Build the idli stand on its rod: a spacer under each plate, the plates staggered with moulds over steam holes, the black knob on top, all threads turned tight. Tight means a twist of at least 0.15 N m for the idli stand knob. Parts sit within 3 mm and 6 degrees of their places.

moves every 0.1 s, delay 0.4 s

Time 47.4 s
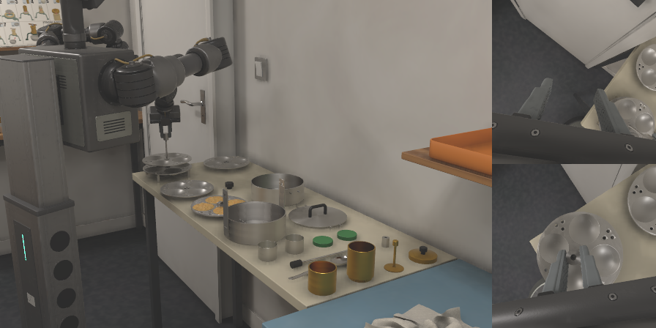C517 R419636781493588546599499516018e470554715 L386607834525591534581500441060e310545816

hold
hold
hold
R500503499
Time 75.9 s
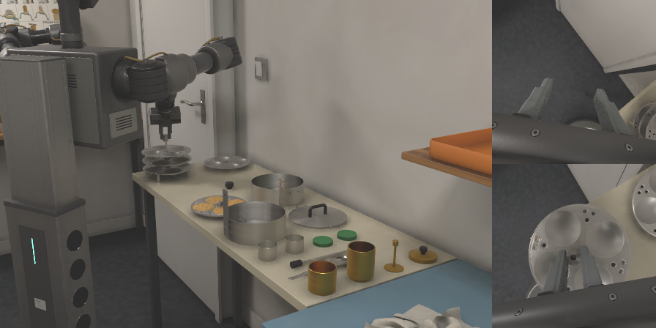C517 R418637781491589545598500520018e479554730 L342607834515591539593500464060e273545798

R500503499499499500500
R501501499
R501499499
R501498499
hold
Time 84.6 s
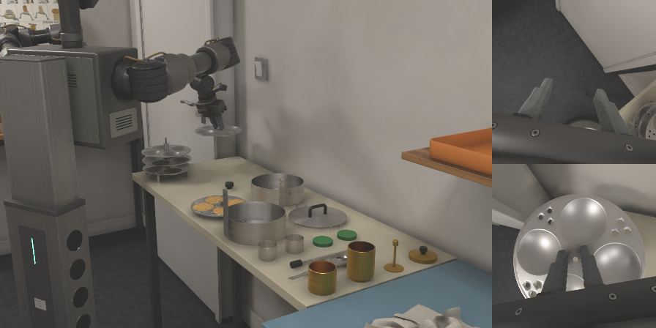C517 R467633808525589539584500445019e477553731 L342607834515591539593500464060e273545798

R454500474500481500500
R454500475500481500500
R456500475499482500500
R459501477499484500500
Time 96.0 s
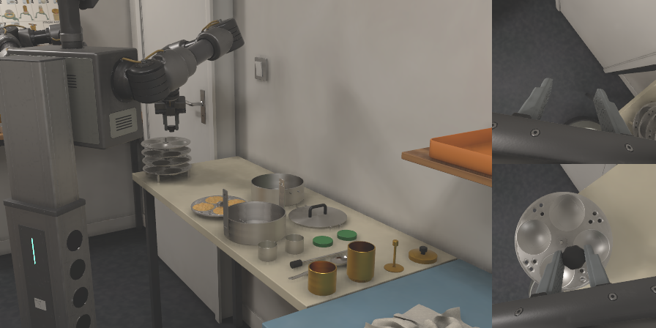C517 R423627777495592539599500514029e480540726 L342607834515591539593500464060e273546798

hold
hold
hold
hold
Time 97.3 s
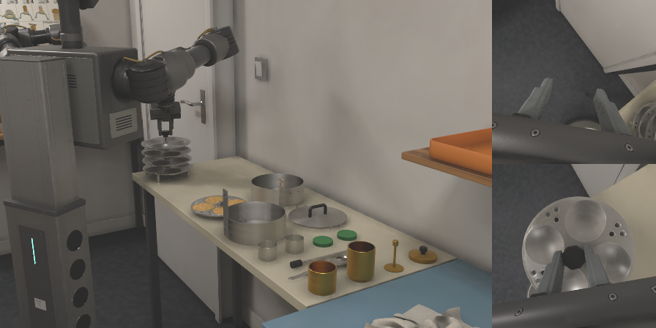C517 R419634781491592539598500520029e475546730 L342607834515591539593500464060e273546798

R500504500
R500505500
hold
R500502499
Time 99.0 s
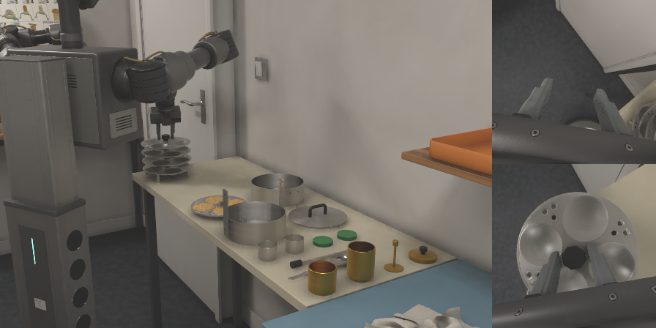C517 R419637782492592539598500520044e475549731 L342607834515591539593500464060e273546798

R501502499489500497500
R500500499486500497500
R500499499485500496500
R500500499485500496500
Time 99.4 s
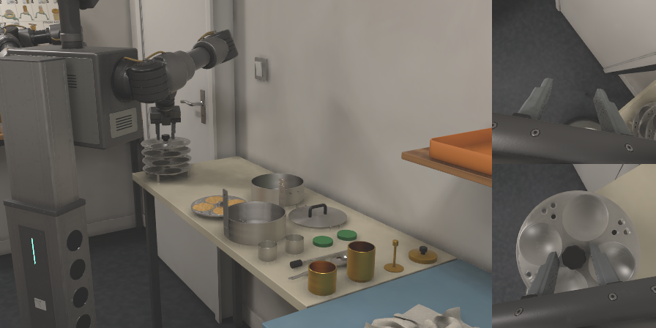C517 R419637781492593536598500520044e475549731 L342607834515591539593500464060e273546798

R500500499486500497500
R500499499489500498500
R500499499492500498500
R501500499495495498500
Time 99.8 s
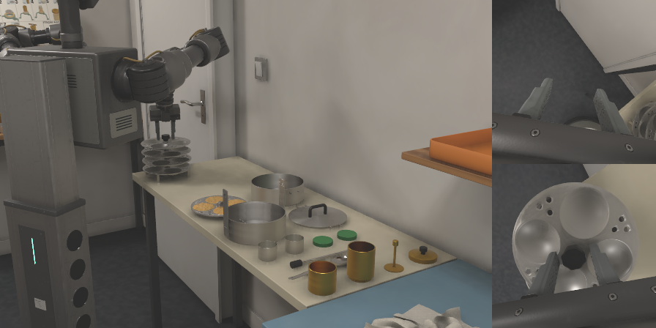C517 R419638781497599516598500521044e467547735 L342607834515591539593500464060e273546798

R501500499498484499500
R500500500500471500500
R500499500500460500500
R500500499500453500500
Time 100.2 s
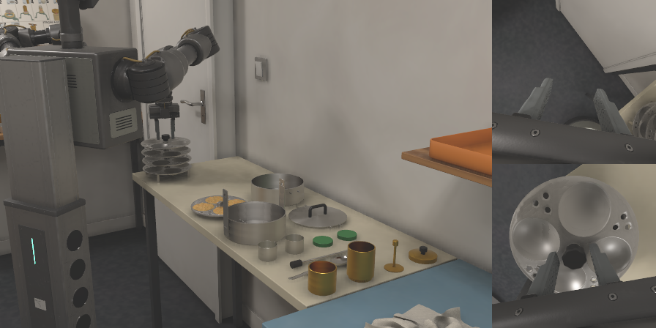C517 R419638781500600501598500521044e459546738 L342607834515591539593500464060e273546798

R500500500500450500500
R500500500500450500500
R500500500500451500500e493484497
R500499500500453501500
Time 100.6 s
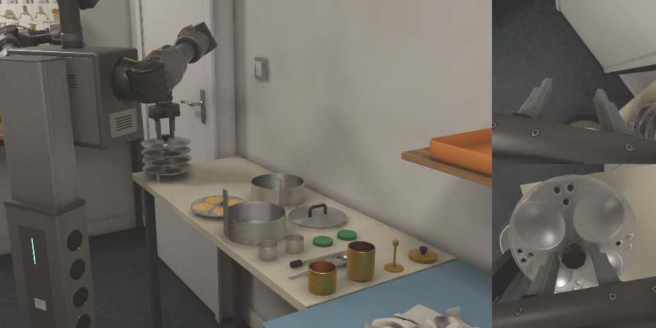C517 R419638781500600500577500564044e456543739 L342607834515591539593500464060e273546798

R500499500500460500500
R500500499500472500500
R500500500500486500500
hold
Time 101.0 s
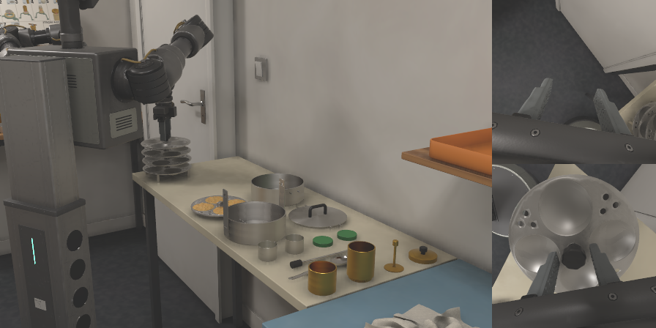C517 R419638781500600500513500599044e453538738 L342607834515591539593500464060e273546798

hold
R500500499500501500460
R500500499500501500460
R500500500500500500460
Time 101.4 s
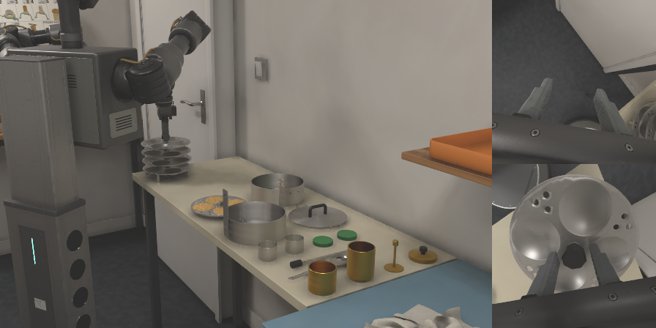C517 R419638781500600500479500598044e451535738 L342607834515591539593500464060e273546798

R500500500500500500490
R500500500500500500490
R500500500500500500490
hold
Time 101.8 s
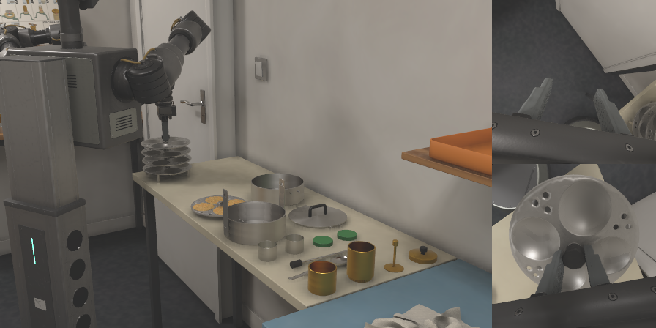C517 R419638781500600500480500598029e451535738 L342607834515591539593500464060e273546798

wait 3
R500500500500514500500
R500501500500529500500
R500501500500542501500
R500502500501551500500
R500502500500555500500
R500502500500556500500
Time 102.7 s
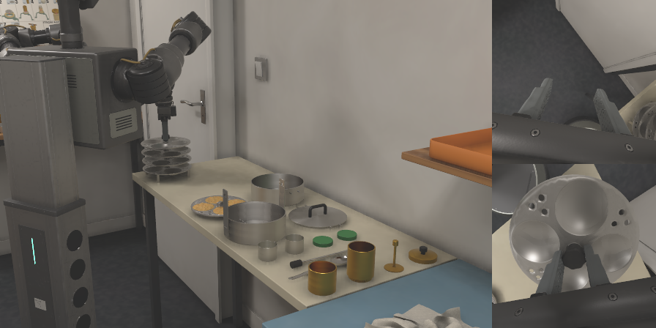C517 R419638781500600500493500600029e451535738 L342607834515591539593500464060e273546798

R500502500501557500500
R500502500500557500500
R500502500500555500500
R500502500501555500500e503504500
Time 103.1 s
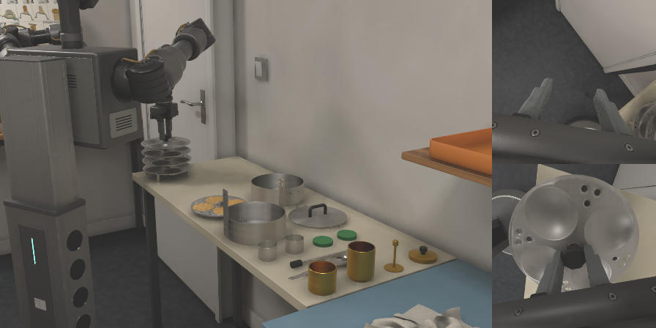C517 R419638781500600500563500578029e455541738 L342607834515591539593500464060e273546798

R500502500500556500500
R500502500500556500500e500500500
R500502500500556500500e499499500
R500502500500555500500e499499500
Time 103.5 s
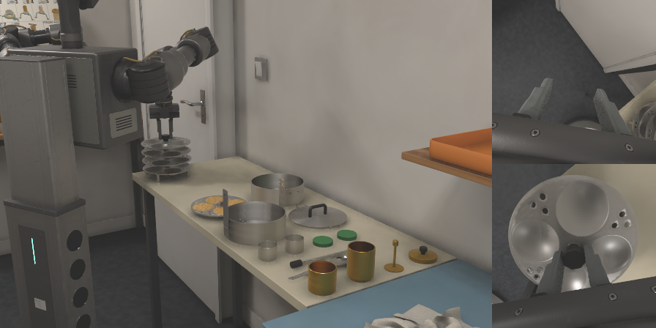C517 R419638781500600500600500506029e458547739 L342607834515591539593500464060e273546798

R500502500500556500500e501503500
R500502500500556500500e501502500
R500502500500556500500e500499500
R500502500500555500500e500500500
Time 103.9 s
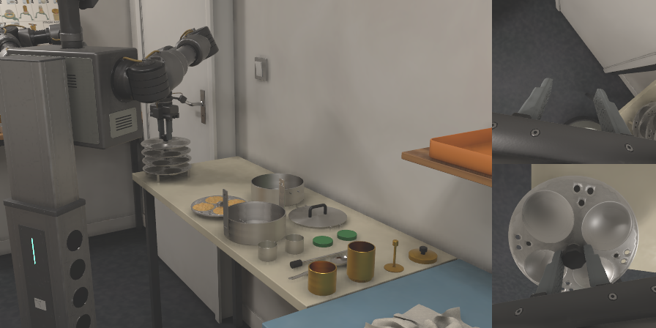C517 R419638781500600500571500430029e458547739 L342607834515591539593500464060e273546798

R500502500500556500500e500501500
R500502500500556500500e501503500
R500502500500556500500e501502500
R500502500500556500500e502503500
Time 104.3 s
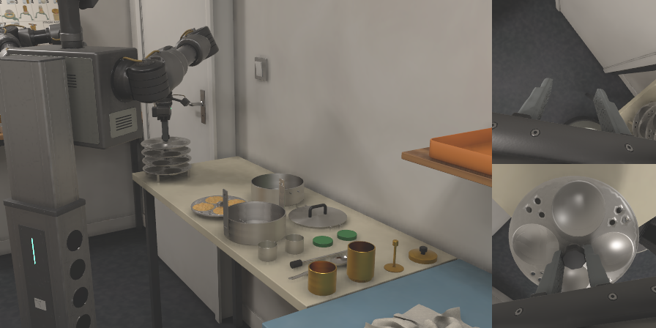C517 R419638780500600500496500400029e458547739 L342607834515591540593500464060e273546798

R500502500500556500500e500500500
R500502500500554500500e501502500
R500502500500546500500
R500502500500535500512
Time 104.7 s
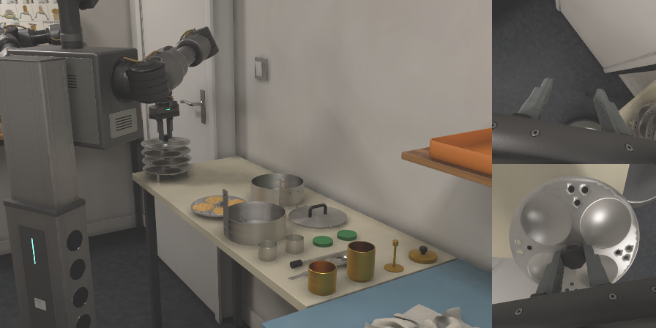C517 R419638780500600500423500436029e458547739 L342607834515591539593500464060e273546798

R500502500500520500500
R500502500500507500500
hold
R500500500500498500500
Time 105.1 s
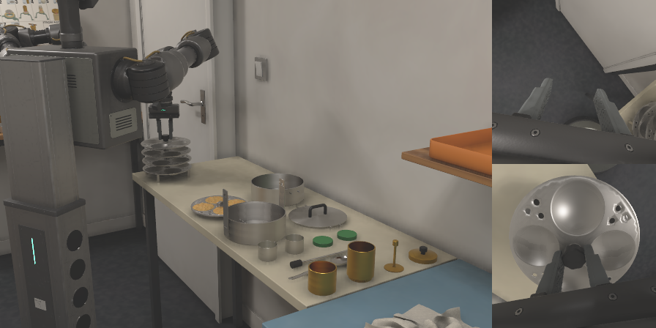C517 R419638780500600500400500504029e458548739 L342607834515591539593500464060e273546798

R500499500500486500500
R500499500500472500500e498491499
R500498499500458500500
R500498500500449500500
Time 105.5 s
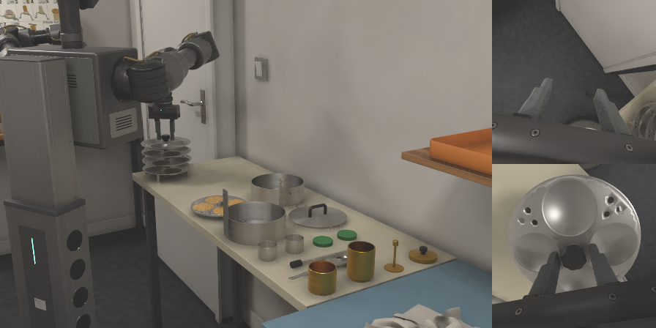C517 R419638781500600500401500515041e459550739 L342607834515591539593500464060e273546798

R500499500500445500500e495485498
R500500500500444500500
R500500500500444500500
R500499500500444500500e493485498
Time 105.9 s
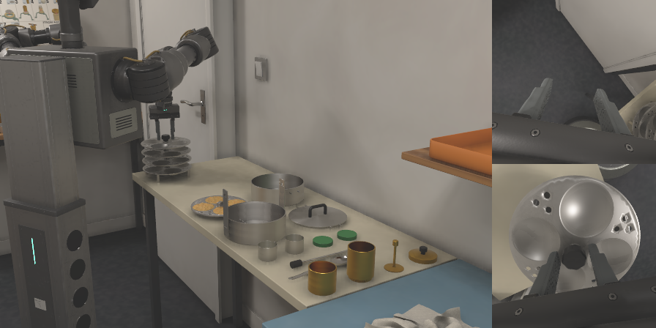C517 R419638780500600500405500468041e458547739 L342607834515591539593500464060e273546798

R500500500500445500500
R500500499500445500500
R500500499500444500500
R500499500500444500500
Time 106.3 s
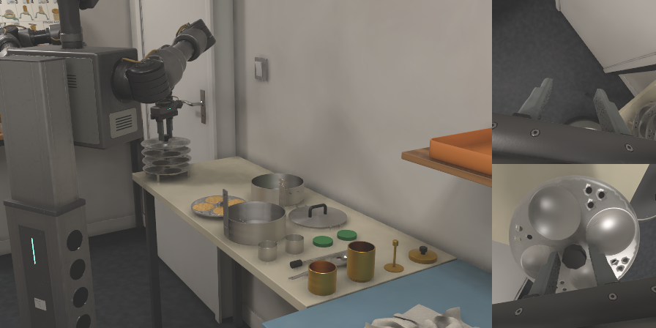C517 R419638781500600500460500408041e455541738 L342607834515591539593500464060e273546798

R500499500500445500500e500498499
R500500500500444500500
R501501500500444501500e502501500
R500500500500444500500e503502500
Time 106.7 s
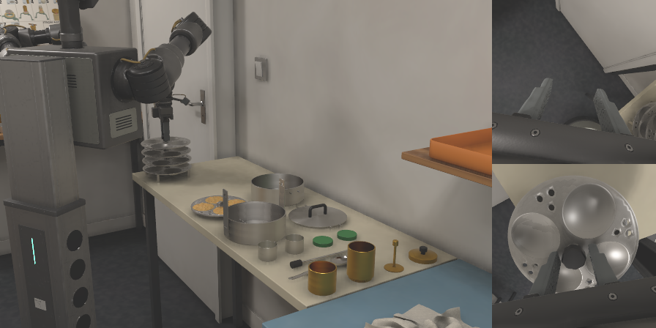C517 R419638780500600500541500409041e452536738 L342607834515591539593500464060e273546798

R500500500500444500500
R500500500500444500500e500498499
R500499500500444500500e503502500
R500500499500444500500e502501500
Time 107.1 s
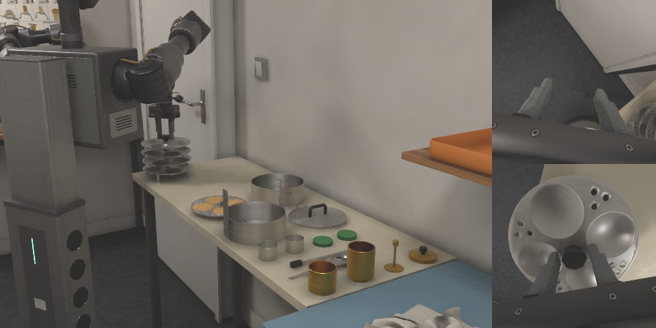C517 R419638781500600500595500468041e451535738 L342607834515591539593500464060e273546798

R500500500500445500500e501501500
R500500500500444500500
R500500500500444500500e501499499
R500499500500445500500e504503500
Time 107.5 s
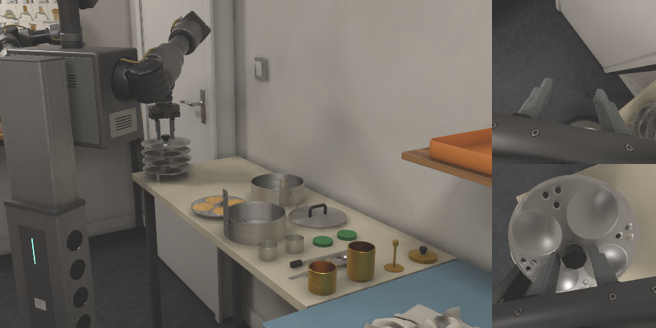C517 R419638781500600500587500549041e451535738 L342607834515591539593500464060e273546798

R501500500500445500500e502501500
R501500500500446500500e500500500
R500500499500453500500
R499500500500464500500
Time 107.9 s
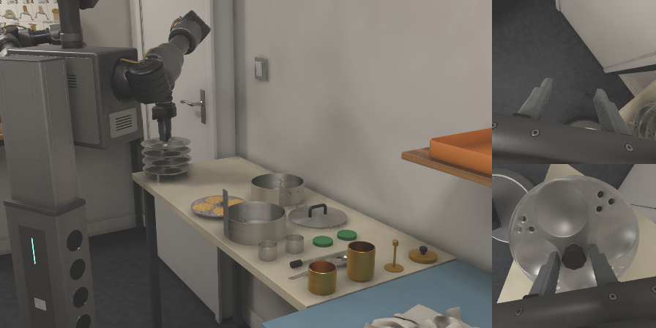C517 R419638781500600500522500598041e451535738 L342607834515591539593500464060e273546798

R499500500500479500500
hold
hold
R501499500500500500460
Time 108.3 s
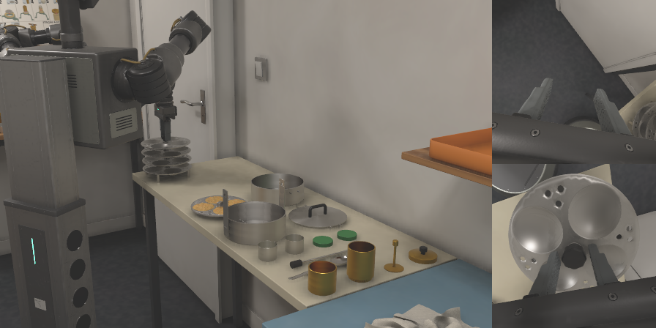C517 R419638781500600500451500587041e451535738 L342607834515591539593500464060e273546798

hold
hold
R500500499
hold
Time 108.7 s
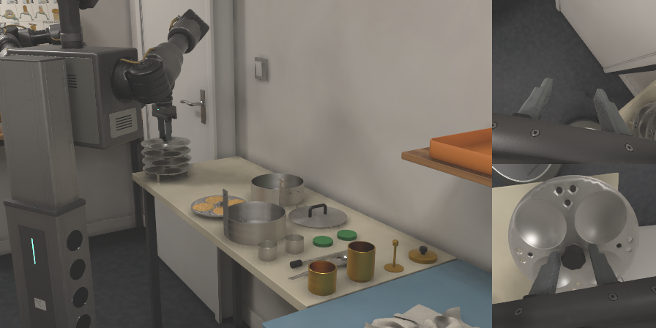C517 R419638781500600500441500581041e450534737 L342607834515591539593500464060e273546798

hold
hold
hold
hold
R500501500500514500500
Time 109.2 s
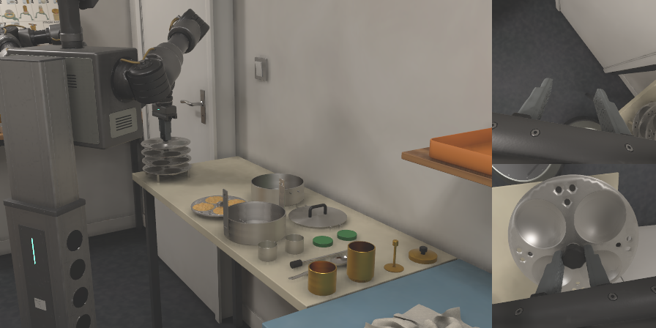C517 R419638781500600500441500581029e450533737 L342607834515591539593500464060e273546798

R500501500500530500500
R500502500500543500500
R500502500500551500500
R500502500500555500500
R500502500500556500500
R500502500500556500500
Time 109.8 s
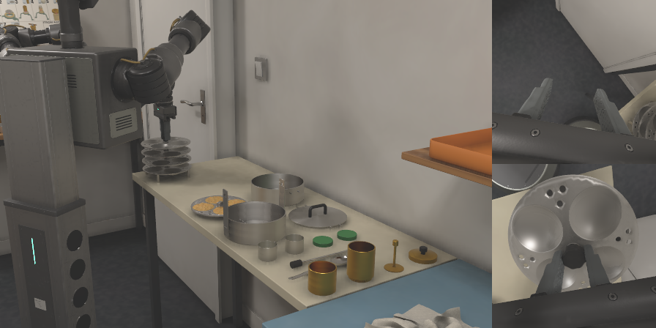C517 R419638781500600500459500591029e451535738 L342607834515591539593500464060e273546798

R500502500500556500500
R500502500500556500500
R500502500500556500500
R500502500500556500500e504507500
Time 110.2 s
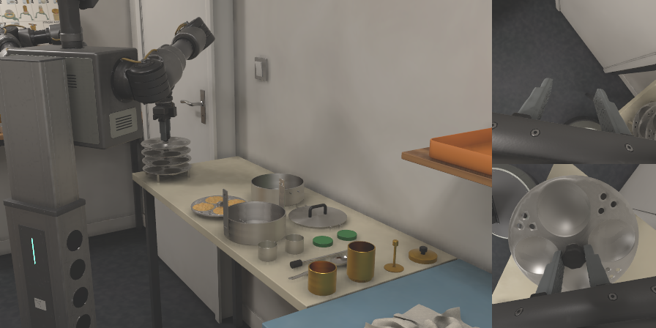C517 R419638781500600500535500594029e455541738 L342607834515591539593500464060e273546798

R500503500500556500500e501502500
R500503500500557500500e499499500
R500503500500556500500
R500503500500556500500e501502500
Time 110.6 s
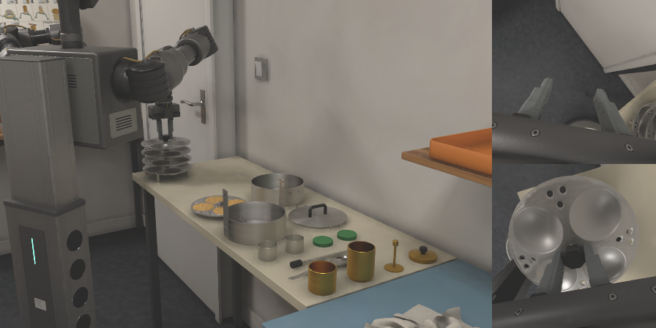C517 R419638781500600500593500537029e458547739 L342607834515591539593500464060e273546798

R500503500500556500500e500500500
R501503500500555500500e500500500
R501503500500556500500e501502500
R501503500500556500500e501502500
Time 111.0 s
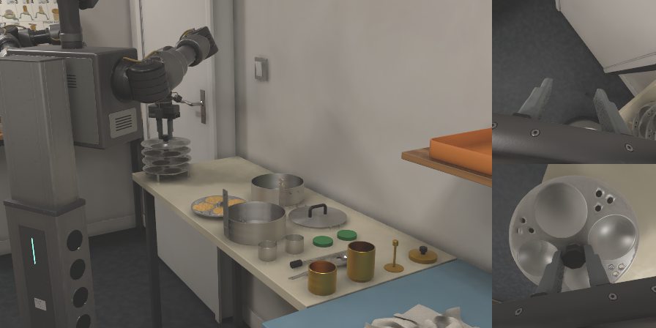C517 R419638781500600500590500456029e458547739 L342607834515591539593500464060e273546798

R501503500500556500500e501502500
R501503500500556500500e501502500
R501503500500556500500e500501500
R501503500500556500500e501502500
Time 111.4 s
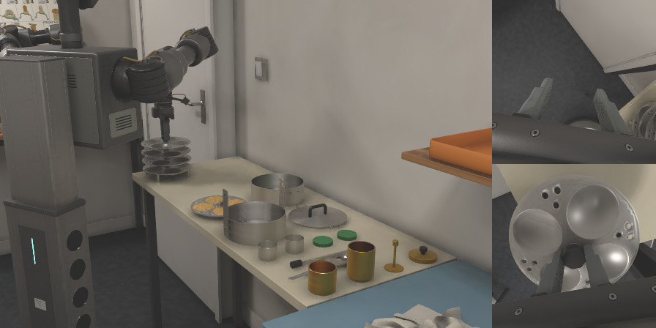C517 R419638781500600500529500404029e458547739 L342607834515591539593500464060e273546798

R501503500500556500500e501502500
R501503500500557500500e502503500
R501503500500555500500
R500503500500546500500e501502500
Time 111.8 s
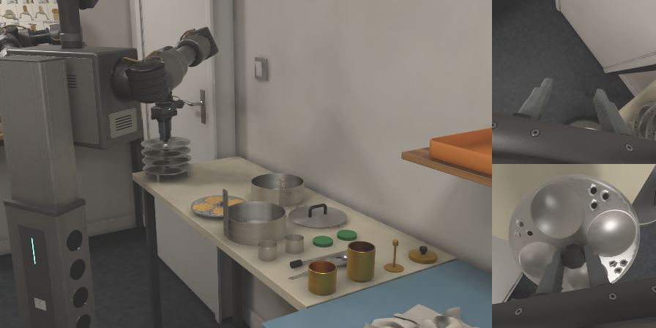C517 R419638781500600500449500414029e458547739 L342607834515591539593500464060e273546798

R500503500500536500512
R500503500500520500500
R500503499500507500500
R501501500
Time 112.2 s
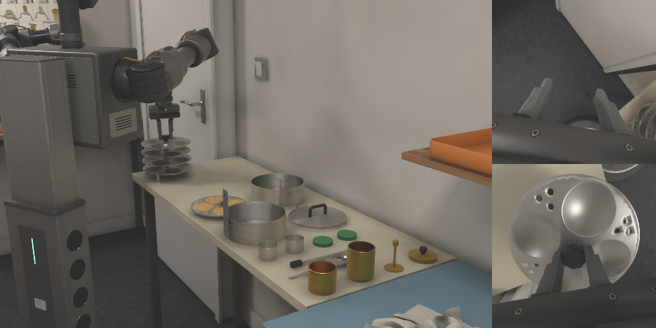C517 R419638781500600500402500480029e458549739 L342607834515591540593500464060e273546798

R500499500500498500500
R500499500500486500500e498492499
R500499500500472500500
R500498500500459500500
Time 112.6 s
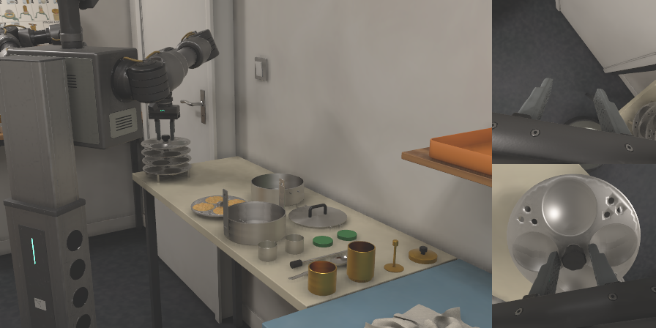C517 R419639781500600500401500513041e458549739 L342607834515591539593500464060e273546798

R500499500500449500500
R500499499500445500500e494484498
R500499499501444500500
R500499500500445500500
